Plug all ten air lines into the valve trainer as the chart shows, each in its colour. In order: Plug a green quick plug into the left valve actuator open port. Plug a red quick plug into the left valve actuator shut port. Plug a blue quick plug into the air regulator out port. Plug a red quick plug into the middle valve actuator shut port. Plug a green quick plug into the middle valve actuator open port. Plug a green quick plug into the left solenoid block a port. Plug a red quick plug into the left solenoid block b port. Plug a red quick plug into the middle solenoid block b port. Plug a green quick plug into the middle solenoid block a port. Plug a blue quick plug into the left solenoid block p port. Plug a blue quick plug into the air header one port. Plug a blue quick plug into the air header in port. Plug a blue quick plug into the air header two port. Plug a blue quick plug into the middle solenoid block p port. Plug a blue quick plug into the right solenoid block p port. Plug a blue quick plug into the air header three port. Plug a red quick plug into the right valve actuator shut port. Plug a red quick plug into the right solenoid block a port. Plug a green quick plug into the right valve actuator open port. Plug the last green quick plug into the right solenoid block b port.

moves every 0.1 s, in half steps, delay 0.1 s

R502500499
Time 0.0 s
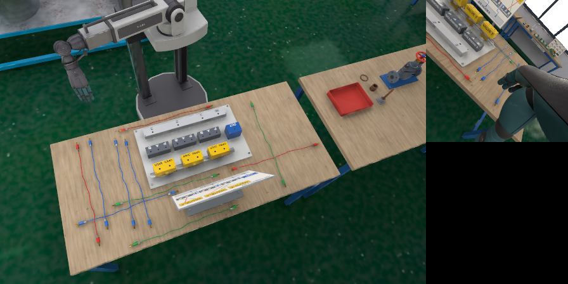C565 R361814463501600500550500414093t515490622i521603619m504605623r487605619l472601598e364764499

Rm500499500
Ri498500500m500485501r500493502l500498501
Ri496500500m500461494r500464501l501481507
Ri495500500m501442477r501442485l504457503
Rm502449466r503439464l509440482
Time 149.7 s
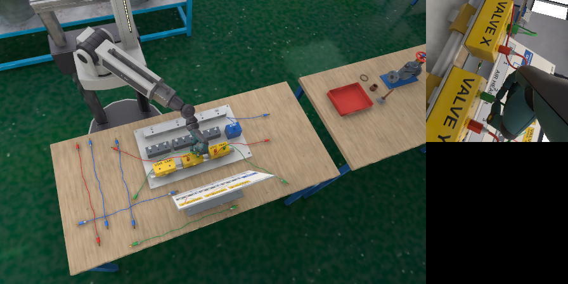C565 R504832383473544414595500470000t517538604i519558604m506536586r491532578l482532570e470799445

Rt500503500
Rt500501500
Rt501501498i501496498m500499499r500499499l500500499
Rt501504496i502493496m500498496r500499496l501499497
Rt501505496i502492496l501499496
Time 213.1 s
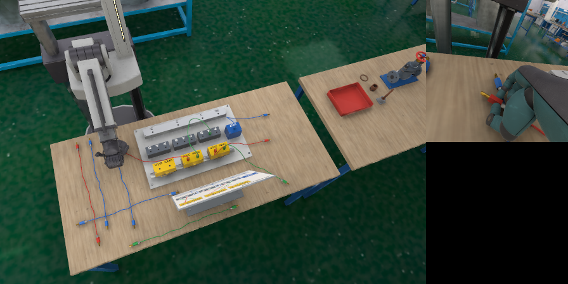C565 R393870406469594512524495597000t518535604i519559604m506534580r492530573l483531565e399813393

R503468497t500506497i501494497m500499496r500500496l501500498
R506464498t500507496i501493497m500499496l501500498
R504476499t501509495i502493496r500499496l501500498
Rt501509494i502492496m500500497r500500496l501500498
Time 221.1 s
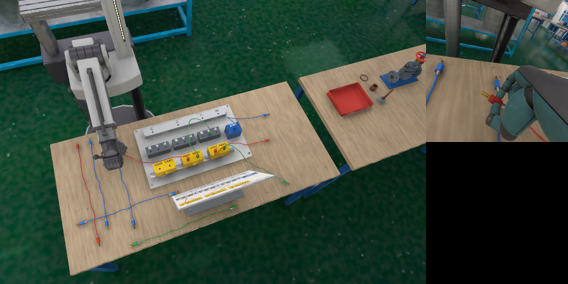C565 R393860398470595508517498598000t518535604i519558604m507533572r492529567l483531558e401803389

R517432464481498494500t500502498r500501498
R521428458480498492500t500503497i501496498m500500499r500500497
R524426453478498493500t500504497i501495498l501500500
R525426451475498494500t500505496i501494497m500500498r500500497
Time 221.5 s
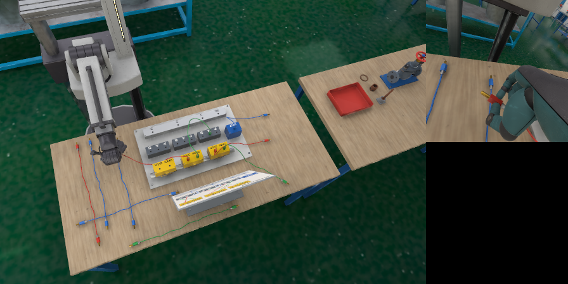C565 R397846390474596494516511598000t518535604i519558604m507533572r492529566l483531558e402788388

R527428450473500497500t500506496i501493497
R529430449470500498500t500506495i501492496
R532432448466502500500
R532432448464504500500l500499500
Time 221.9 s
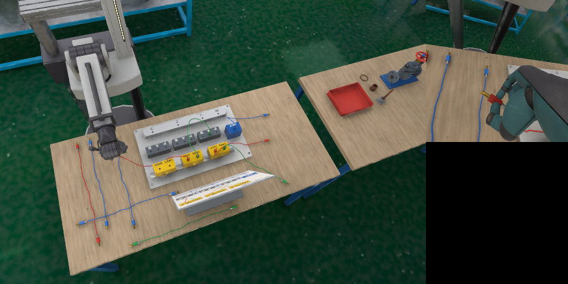C565 R403830380476594474517530594000t519536604i519558604m507533570r492529565l484531557e406772389

R534432447462506501500
R534434447460508500500
R537436449459510498500
R537436450457510498500
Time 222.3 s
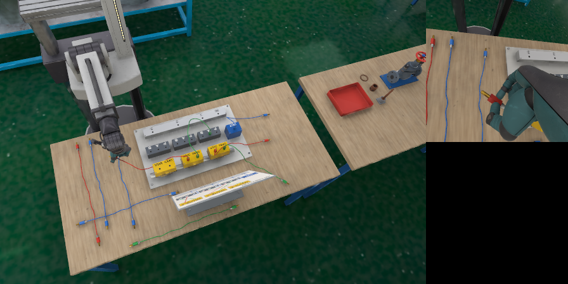C565 R410816368474583451521554581000t519536604i519558604m507533570r492529564l483530556e412760392

R538440452459510498500
R535446456460512495500
R526460465469510496500t500507494i501493497l501501500
R513482483484504497500
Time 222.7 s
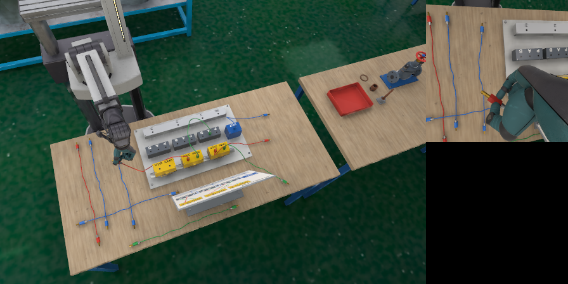C565 R417803358470567432528574561000t519536604i519558604m507533570r492529564l483530556e417752396

Rt500505494i501495498
R499500498t499502496i500497499
Rt499501497i500498499l500500502
Rm500500501 B499501500
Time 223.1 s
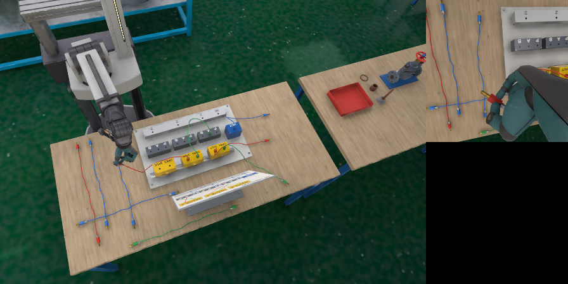C565 R418802357470565430529576558000t518536604i519559604m507533570r492529564l483531556e417752396

Ri501496498m500500502r499500500l501500503 B497505500
B494510500
B491516500
B487521500
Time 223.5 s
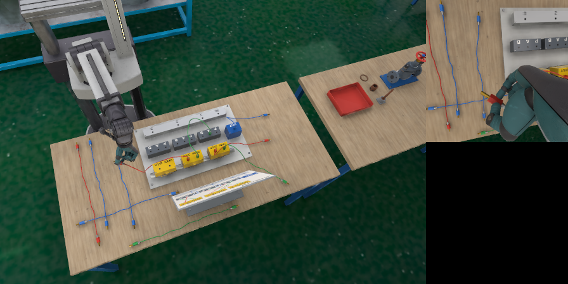C565 R420802359470565430529576558000t518535603i519559604m507533572r492529565l483531558e420752400

B484525500
B482530500
B479535501
B476539501
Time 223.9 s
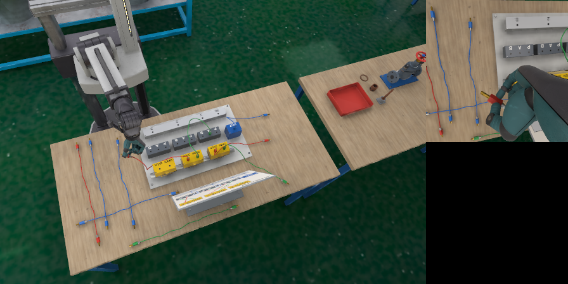C565 R428802370470565430529576558000t518535603i519559604m507533572r492529565l483531558e429752411

B474542500
B473545500
B471547501
B470549501
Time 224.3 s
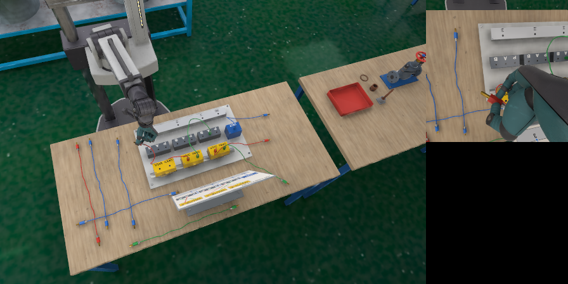C565 R441802387470565430529576558000t518535603i519559604m507533572r492529565l483531558e442752428

B469551500
B469551500
B469551500
B469551501
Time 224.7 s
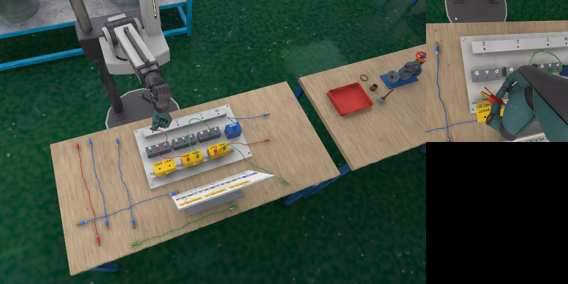C565 R457802406470565430529576558000t518535603i519559604m507533572r492529565l483531558e458752448

B470549501
B471547500
B473545500
B475542501
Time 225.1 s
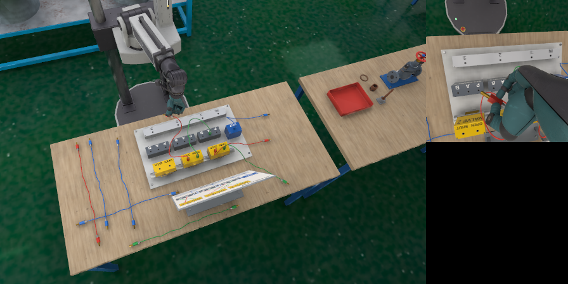C565 R472802426470564430529576558000t518535603i519559604m507533572r492529565l483531558e472752467

B477539501
B479535500
B481530500
B484525500
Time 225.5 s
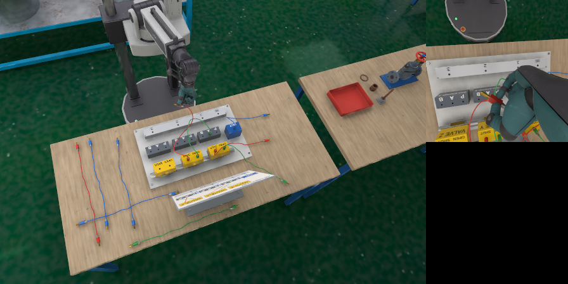C565 R483802440470564430529576558000t518535603i519559604m507533572r492529565l483531558e483752480

B487521500
B491516500
B494510500
hold
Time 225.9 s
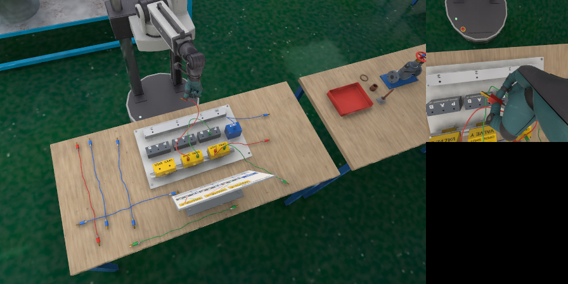C565 R489802448470564430529576558000t518535603i519559604m507533572r492529565l483531558e488752487

hold
hold
hold
hold
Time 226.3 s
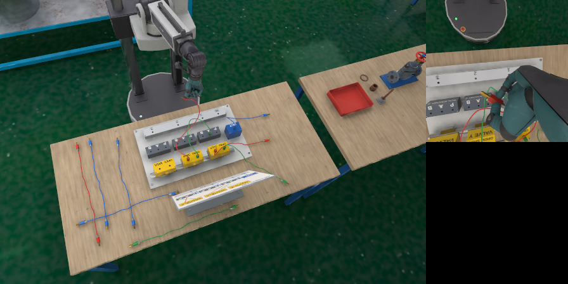C565 R489802448470565430529576558000t518535603i519559604m507533572r492529565l483531558e488752487

hold
hold
hold
R502498495
R513490476493504498500
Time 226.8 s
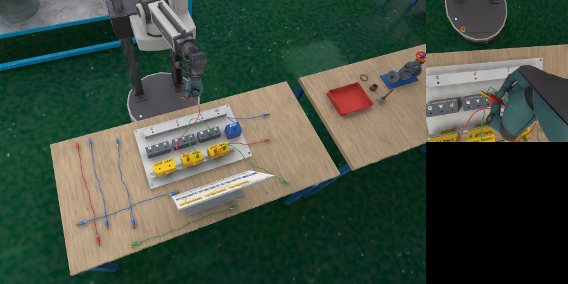C565 R489802448470565430529576558000t518535603i519559604m507533572r492529565l483531558e488752487

R525484457484508497500
R533492450471512496500
R532506454462516495500t500503497
R530514459457518492500i501495498m500500499r500500498l501500500
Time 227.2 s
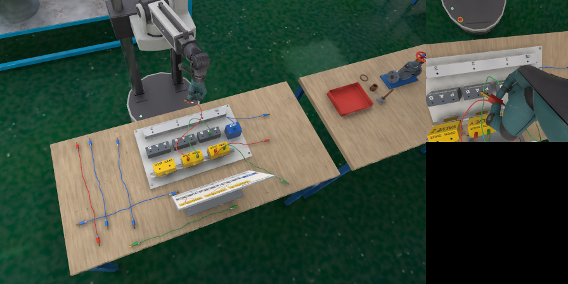C565 R494800439466554423534583544000t518535603i519559604m507533572r492529565l483531558e494754486

R527518463454516489500t501504496i501494497
R526520465453514487500t501505496i501493496m500500498
R525522468453510483500t500506496i501492496
R528524465456506478500t500506495
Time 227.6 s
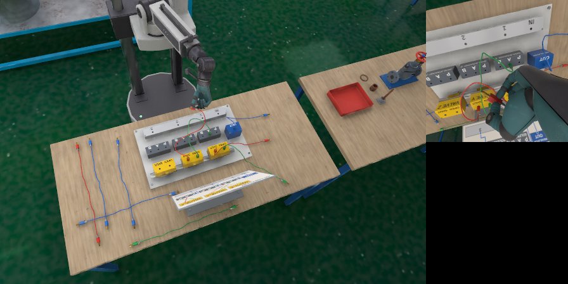C565 R500803431459530414544589510000t519536603i519559604m507533571r492529565l483531557e497764491

R531526461457502475500r500500498
R532530459458496473500
R531532461461492469500
R526534465466486465500
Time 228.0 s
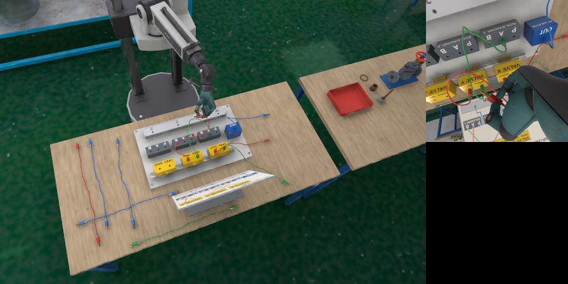C565 R506808423461510408559579483000t519536604i519558604m507533570r492529564l483531557e497778492

R523538468472480463500
R518540474480474463500
R512540481486472462500
R507536489494472466500
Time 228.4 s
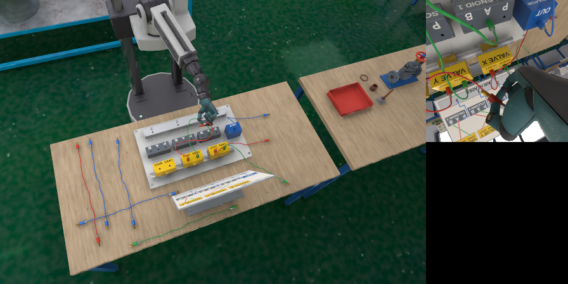C565 R511815416475501403580557480000t519536604i519558604m507533570r492529564l483531557e490791490

R503528497499478475500
hold
R497506499501496496500i501495498l501500500
Rt499502496i501497499
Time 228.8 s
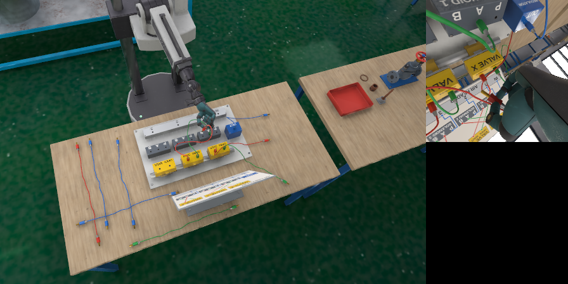C565 R512819416487502401589544489000t519536604i519558604m507533570r492529564l483531557e485795489

Rt499501497
Ri500497499m500500501r499500499l500500501
Rm500500502l500500502
Rr499501500
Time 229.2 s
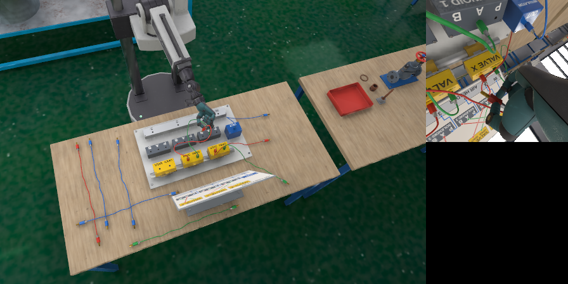C565 R512819416487502401589544490000t519535603i519559604m507533570r492529564l483531557e485795489

hold
hold
hold
hold
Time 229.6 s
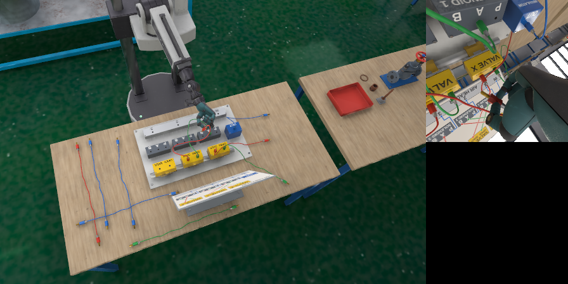C565 R512819416487502401589544490000t518535603i519559605m507533572r492530565l482531558e485795489

hold
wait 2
R501496497498496494500
R503494497498490488500
R502502499501486485500
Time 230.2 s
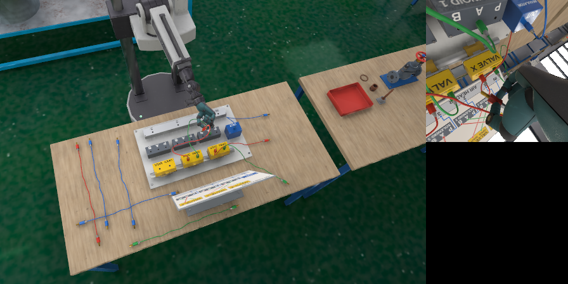C565 R513818415490502401590542491000t518535603i519559605m507533572r492530565l482531558e484795489

R501514502506480481500
R498524507512474479500
R496530512516472479500t500502498i501495498
R496536512523470481500t499503497i501494497m500500499r500500498l501500500
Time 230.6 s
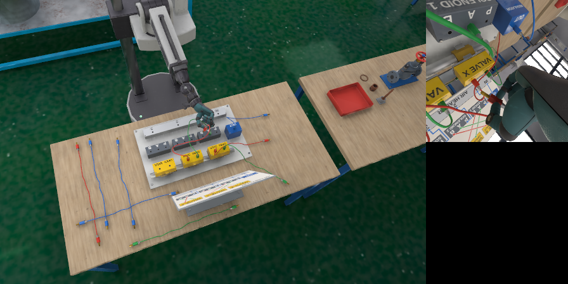C565 R514822417505507400596529507000t518535603i519559605m507533572r492530565l482531558e476799486

R497542510528468484500t499504497
R498548505534470488500t500505496i502493496r500499498
R499550504536472493500t500506495i502492496m500500499l501500500
R501550502535474496500
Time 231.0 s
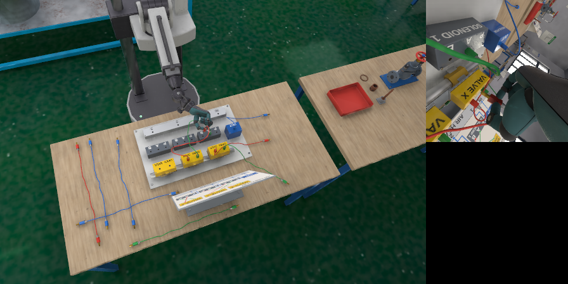C565 R514831420527525407594514531000t519536604i519559604m507533571r492529564l482530557e469803478

R500548500532480499500
R500544500526486501500
R500538500518492502500t500508496i501489494
R499522498t500506496i501490494l501501500
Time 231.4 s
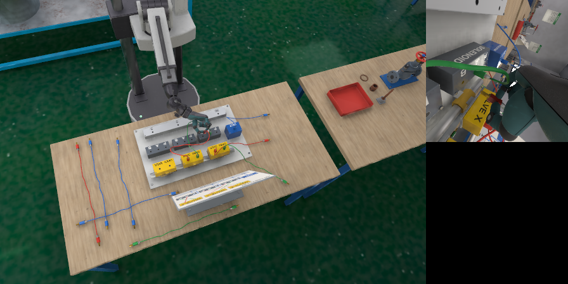C565 R515841421539542418589505545000t519536604i520559604m507533570r492529564l482530557e466807470

Rt499504497i500493496m500500499
Rt499506496i501493496
R501502497t500507496i502492496
Rt499504497i501494497
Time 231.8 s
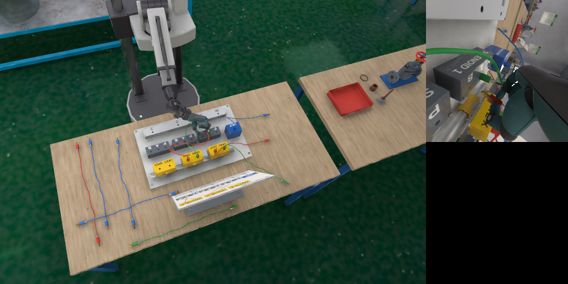C565 R515843421540544419589505546000t519535605i519557604m507533570r492529564l483531557e466807470

Rm500500501l501500502
Rm500500502r500501500
hold
hold
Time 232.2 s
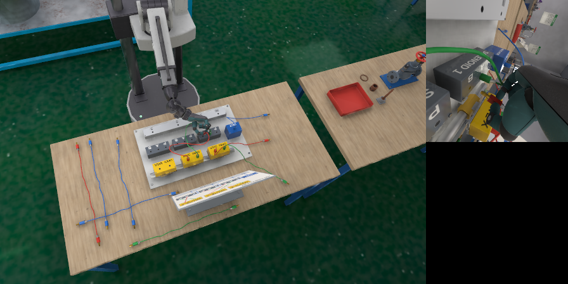C565 R515843421540544419589505546000t518535605i519557604m507532571r492529565l483531558e466807470

R499508496499500503500
R497514497
R497518497499500503500
R497518497498500505500m500500501
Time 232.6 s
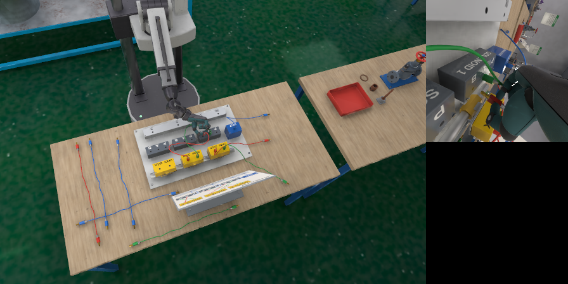C565 R514845421539544419588506546000t518535605i519557604m507532571r492529565l483531558e466809470

R499518496t500506496i502493496m499500500
R499514498i502492496m500500499r499500498l501500500
R499512498t500508495i502491495
R499512498
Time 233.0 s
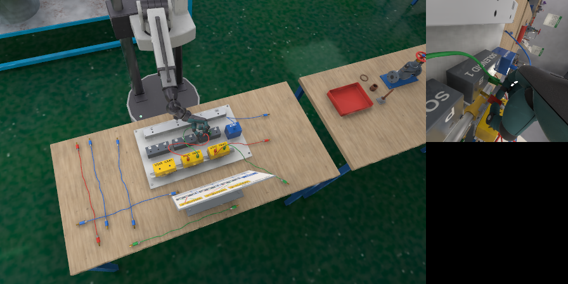C565 R514848421539544419588508546000t519535605i520557604m507532571r492529565l483531557e466811470

R498510501t500510494i501490494m500500499
R498508505
R496508506
R496506506t501510493l501500500
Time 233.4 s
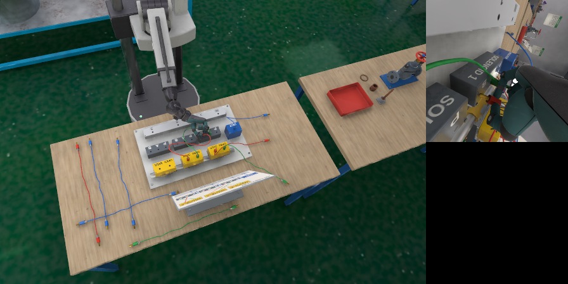C565 R513849422538544419588508546000t517535606i525556604m507532570r492529564l483531557e466812471

R497506503
R498506501
hold
hold
